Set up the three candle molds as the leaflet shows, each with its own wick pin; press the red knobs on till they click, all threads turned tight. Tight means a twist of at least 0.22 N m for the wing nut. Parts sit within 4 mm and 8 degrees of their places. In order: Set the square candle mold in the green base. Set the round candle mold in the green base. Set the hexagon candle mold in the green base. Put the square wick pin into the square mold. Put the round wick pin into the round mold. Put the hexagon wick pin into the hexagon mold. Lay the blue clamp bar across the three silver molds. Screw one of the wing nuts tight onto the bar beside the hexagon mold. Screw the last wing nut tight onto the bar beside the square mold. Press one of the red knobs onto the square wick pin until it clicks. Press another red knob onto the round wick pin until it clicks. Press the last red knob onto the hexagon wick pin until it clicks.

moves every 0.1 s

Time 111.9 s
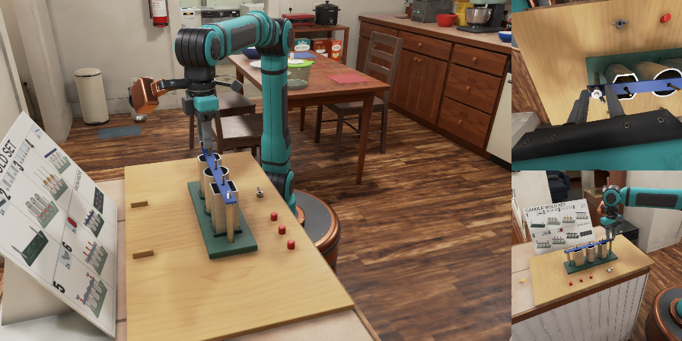C528 R467604481501600500540500409030

R501488501500499500500
R502480501500496500500
R504474501499492500500
R509476499499487500500
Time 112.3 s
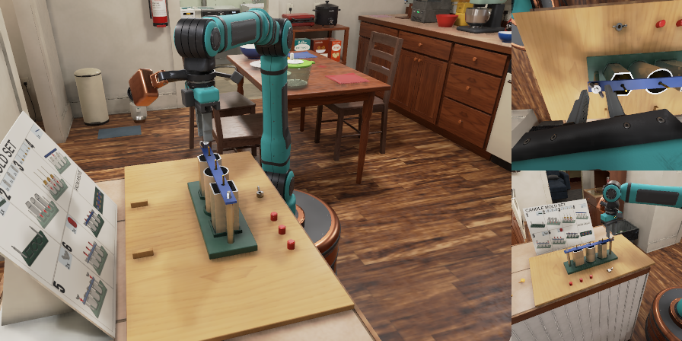C528 R467599481501600500545499411030

R515483498500482500503
R523492496500479501500
R528499494500477501500
R532503494500476500500
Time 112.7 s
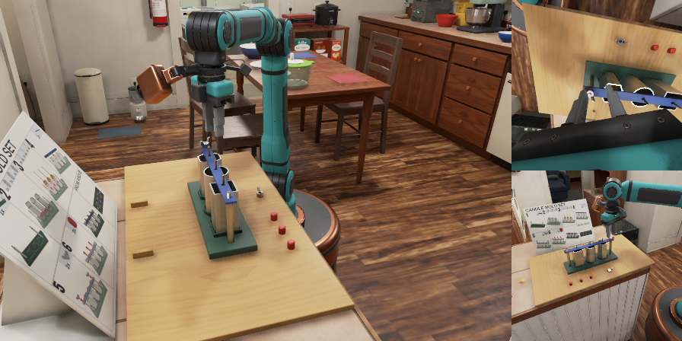C528 R474596480500600500565500424033

R532505493500476500503
R532508493500476500500
R530511494499476500500
R527515495499476500500
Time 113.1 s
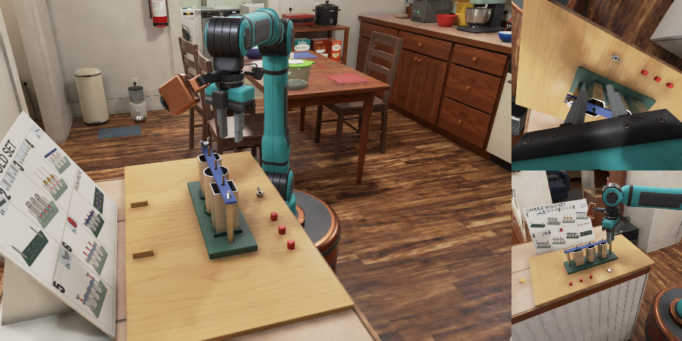C528 R484599477500600500583500444036

R525519495499476500500
R524522495500476500500
R524523495500476500503
R523523496500476500500
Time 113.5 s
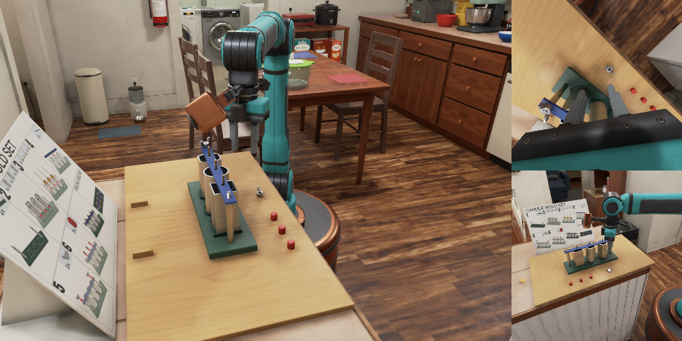C528 R492607475499600501595501469039

R523523496499477500500
R522523496499477499500
R519524496499476499500
R515526497500476500500
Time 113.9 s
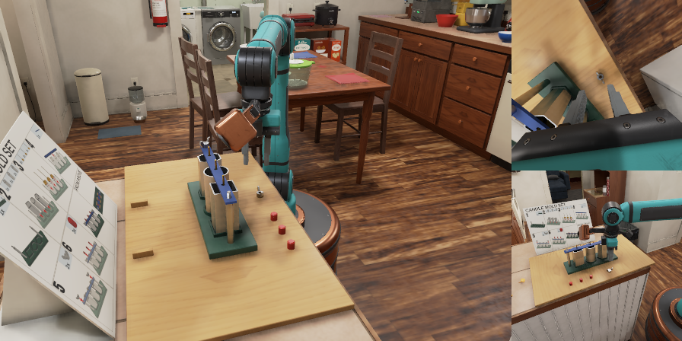C528 R499615474500600500600500496039

R509529498500476500500
R505530500500477500500
R502529501499478500500
R501523501499483500500
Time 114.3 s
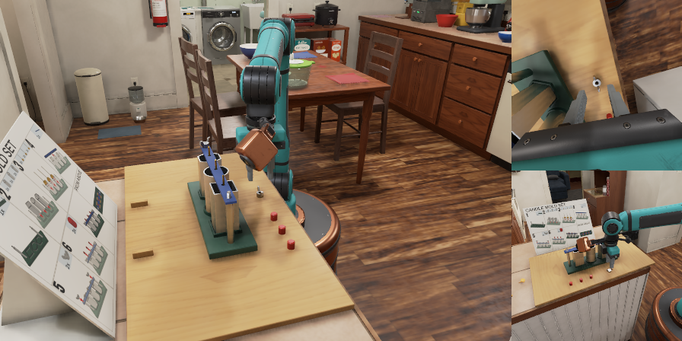C528 R501625473499600500598501522039

R500516501499487500500
R500509501
hold
hold
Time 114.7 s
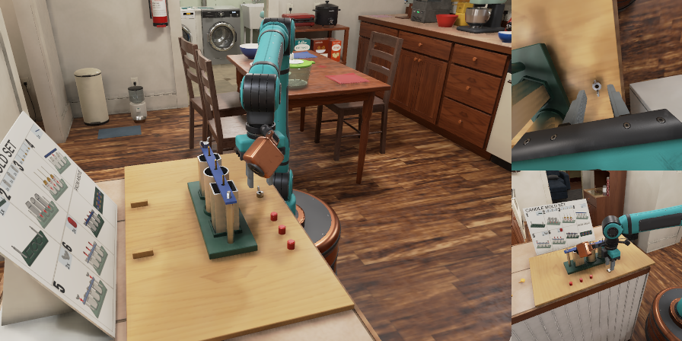C528 R501628473499600499595501530039

hold
R500503501501501499500
R500508501501502499500
R500514501501503499500
R501517502
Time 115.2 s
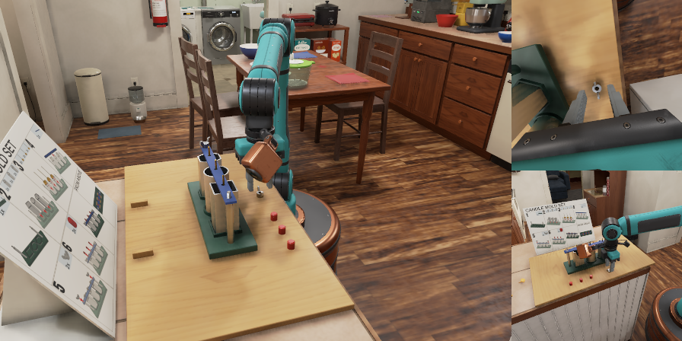C528 R501631473500600500596500528039

R501516502500502500500
R501513501
R500507501
hold
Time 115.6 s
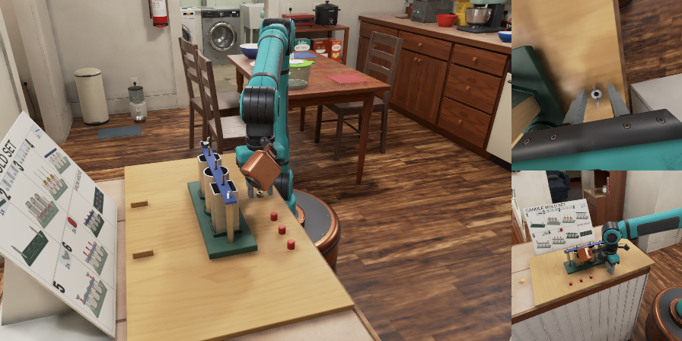C528 R501636474500600500596500527039

hold
R500499501500500500461
hold
hold
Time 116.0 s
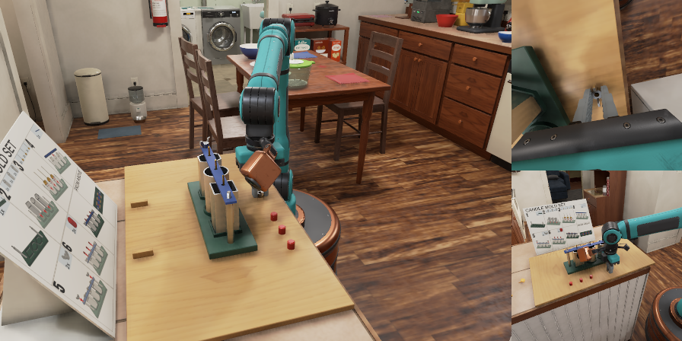C528 R501636474500600500596500527017

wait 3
R501495501
R500489501
R500476500500501500500
R499462498500503500500
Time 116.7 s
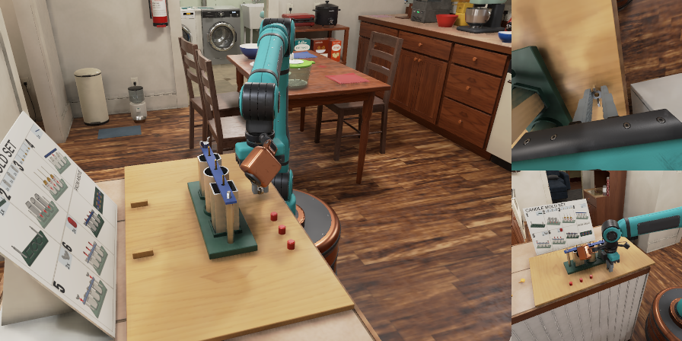C528 R501632474500600500596500527017

R497451489500505500500
R494446479500506500500
R489448465500506500500
R486452454500507500500
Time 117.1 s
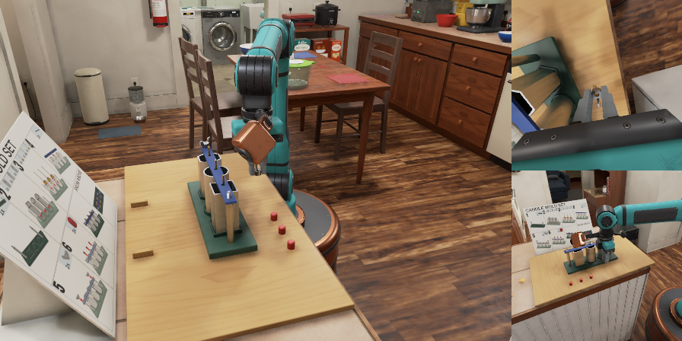C528 R498615466500600500598500520017

R483455448500507500500
R483458444501507500500
R482463441500507500500
R481469438500507500500
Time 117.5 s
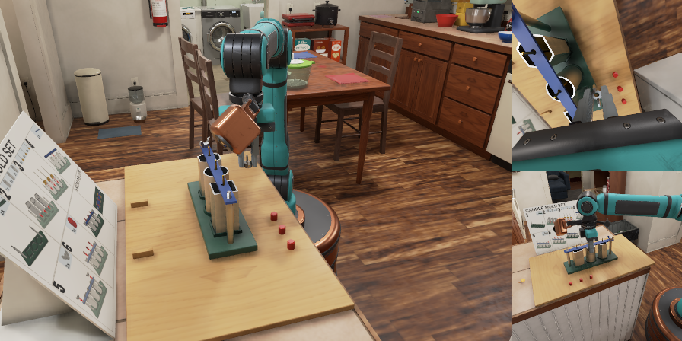C528 R493602447501600501599499512017

R480476435500507500500
R480483435500507500500
R482492441500506500500
R485501450500506500500
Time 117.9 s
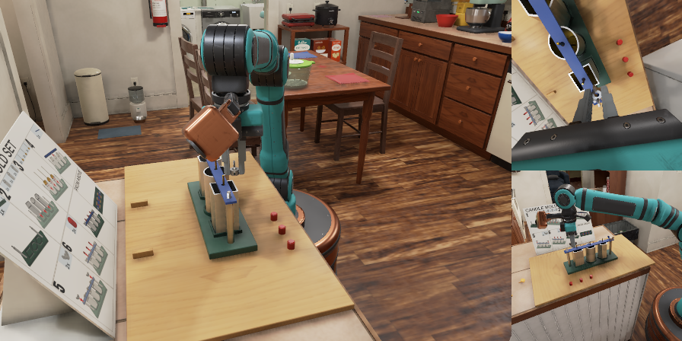C528 R487597427501600501600499505017

R490507467
R494510482500503500500
R498507493
hold
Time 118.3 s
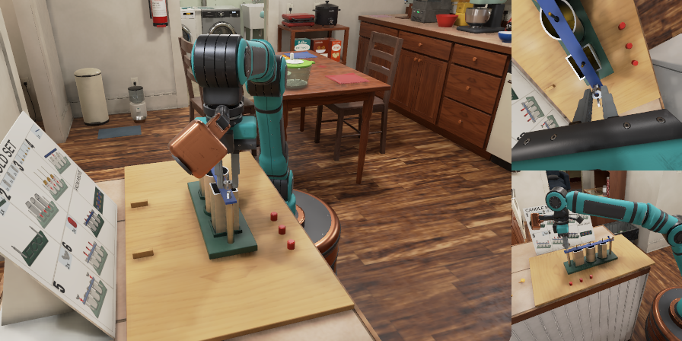C528 R485599420501600501600499501017

hold
hold
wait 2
R501499502
R501501502
